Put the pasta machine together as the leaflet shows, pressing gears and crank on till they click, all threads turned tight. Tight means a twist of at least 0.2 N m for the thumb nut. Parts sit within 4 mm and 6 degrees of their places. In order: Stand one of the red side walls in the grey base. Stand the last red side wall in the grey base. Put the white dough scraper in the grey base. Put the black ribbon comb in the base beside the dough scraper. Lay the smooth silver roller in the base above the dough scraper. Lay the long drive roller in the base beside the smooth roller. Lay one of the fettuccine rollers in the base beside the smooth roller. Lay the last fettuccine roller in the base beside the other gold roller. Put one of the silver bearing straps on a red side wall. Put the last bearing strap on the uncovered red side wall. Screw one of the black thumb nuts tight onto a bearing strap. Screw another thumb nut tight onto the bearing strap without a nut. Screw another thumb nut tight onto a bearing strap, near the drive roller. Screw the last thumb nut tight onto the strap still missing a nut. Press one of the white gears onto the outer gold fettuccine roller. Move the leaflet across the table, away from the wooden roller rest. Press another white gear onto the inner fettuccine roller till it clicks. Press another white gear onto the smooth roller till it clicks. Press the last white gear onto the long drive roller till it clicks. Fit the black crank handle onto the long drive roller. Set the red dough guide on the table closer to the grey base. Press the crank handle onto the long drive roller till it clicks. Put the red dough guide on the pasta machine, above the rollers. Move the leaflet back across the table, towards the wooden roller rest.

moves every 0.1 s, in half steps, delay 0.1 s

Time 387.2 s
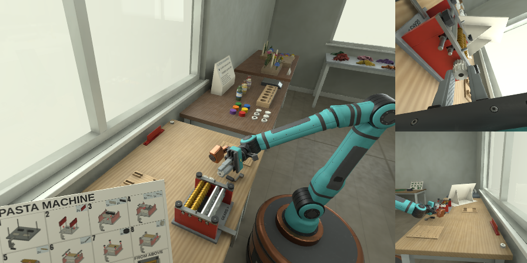C532 R534662429433512427476403506023

R498512477
R499504487
hold
hold
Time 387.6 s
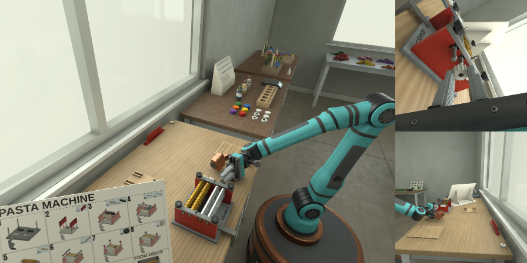C532 R535665424433508426477403511023

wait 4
R500500500
hold
hold
hold
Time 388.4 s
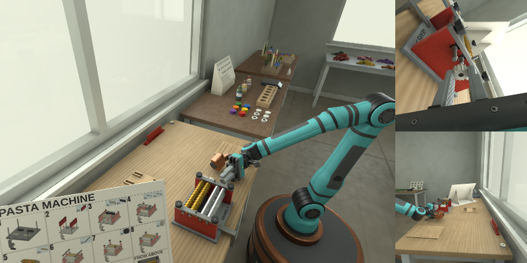C532 R534666424433508426477403511023

R502496499
R501494496
R498492493
R496494491
R497496489
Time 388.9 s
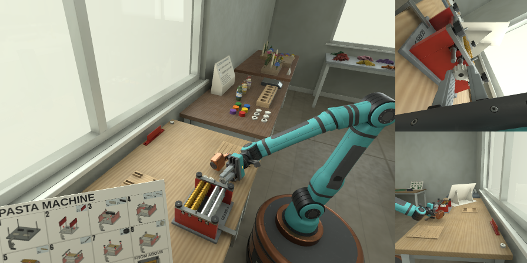C532 R534665423433508426477403511023

R497498489
R497498489
R497498489
R497498489
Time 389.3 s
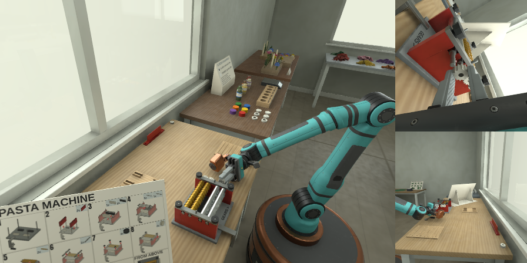C532 R533665421433508426477403510023

R497498489
R497498489
R497498489
R498496491
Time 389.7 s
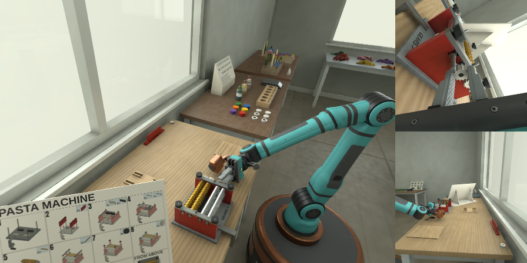C532 R532665419433508426477403511023

R500496494
hold
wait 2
R499498496
R498498491
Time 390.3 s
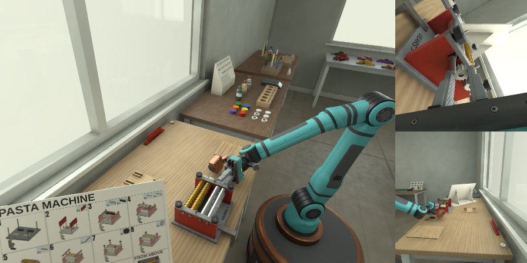C532 R532665418433508426477403510023

R495498488
R496496486
R493496481
R491498479
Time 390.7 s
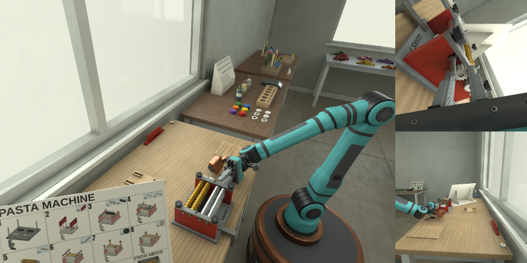C532 R531665418433508426477403511023

R491498479
hold
hold
R496498491
R501498498
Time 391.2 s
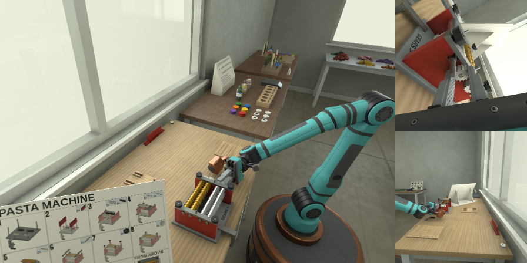C532 R531665417433508426477403511023

R505498505
R507498510
R507496510
hold
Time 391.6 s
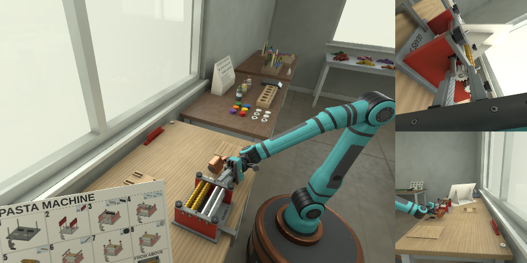C532 R531665417433508426477403511023

R505496504
hold
hold
hold
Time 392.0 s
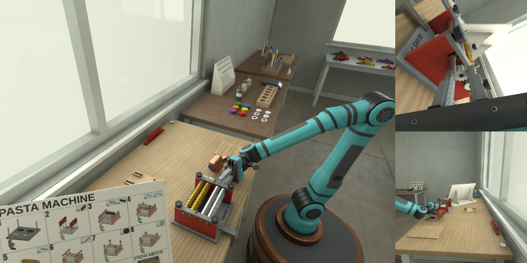C532 R532665419433508426477403510023

hold
R503498503
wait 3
R504496501
R503496503
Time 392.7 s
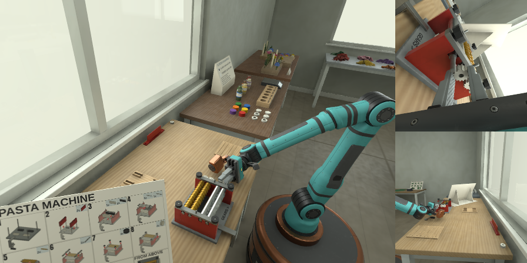C532 R532665419433508426477403511023

hold
R503498503
hold
hold
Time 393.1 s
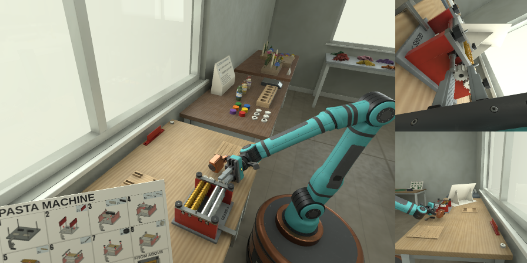C532 R532665419433508426477403510023

hold
R505496505
R509498513
R512498518
R512498518
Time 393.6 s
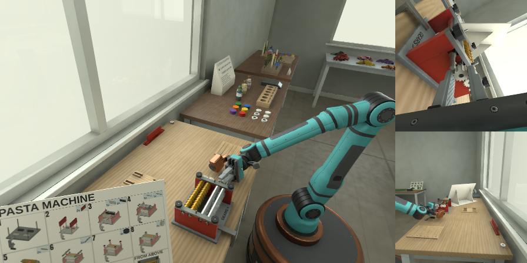C532 R533665421433508426477403510023

hold
hold
R502498501
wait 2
R501498498
R498498493
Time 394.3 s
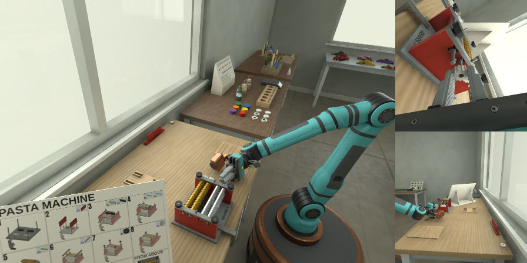C532 R534665423433508426477403511023

R496498491
R495498488
R495498488
R495498488
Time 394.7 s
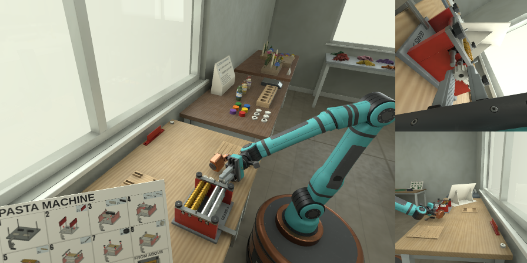C532 R533665421433508426477403510023

R498498487
R498498487
R499496489
hold
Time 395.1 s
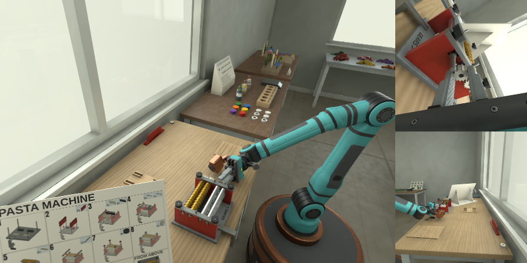C532 R532665419433508426477403511023

R501496498
R502498501498500501500
hold
hold
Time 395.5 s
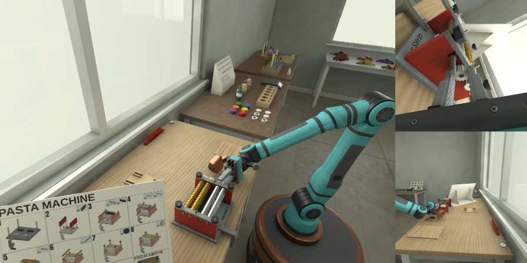C532 R532665418433508426477403511023

hold
R500498494
R497498489
R494498486
